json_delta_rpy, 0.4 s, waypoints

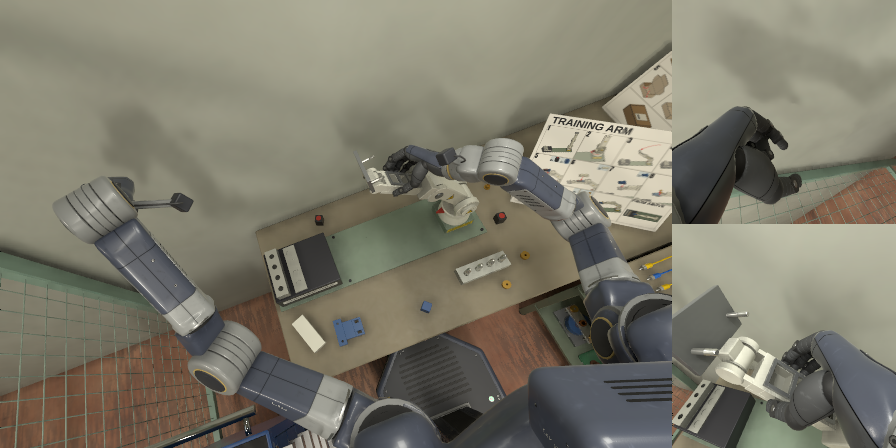R 541 9 392, 0 70 -72, 100 0 0, 38, tips 15 20 124, 21 73 125, 4 73 125, -13 73 121, -28 73 109. L 592 540 544, 0 50 -87, -100 1 0, 21, tips 15 -21 125, 15 -72 126, 6 -44 75, -10 -40 66, -21 -39 60. Base. Camera 188 186 1065, 41 -3 -91, -34 -93 -13

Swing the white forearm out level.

{"right": {"position": {"x": 1.2, "y": 63.1, "z": -79.5}, "rotation": {"roll": -20.4, "pitch": 0.2, "yaw": -0.2}, "grip": 0.24, "thumb": {"thumb_x": 3.1, "thumb_y": 37.1, "thumb_z": -13.0}, "index": {"index_x": -0.1, "index_y": -19.8, "index_z": -5.1}, "middle": {"middle_x": 0.7, "middle_y": -10.8, "middle_z": -3.0}, "ring": {"ring_x": 0.2, "ring_y": -4.9, "ring_z": -0.8}, "little": {"little_x": -0.1, "little_y": -2.6, "little_z": 0.0}}, "left": {"position": {"x": 0.4, "y": 0.9, "z": -0.4}, "grip": 0.23, "thumb": {"thumb_x": 0.3, "thumb_y": 0.6, "thumb_z": -0.3}, "index": {"index_x": -0.2, "index_y": -0.2, "index_z": 0.0}, "middle": {"middle_x": 0.2, "middle_y": -0.1, "middle_z": -0.4}, "little": {"little_x": -0.1, "little_y": -0.2, "little_z": -0.6}}, "base": {"forward": 0.0, "left": -0.1, "turn_left": 0.0}}
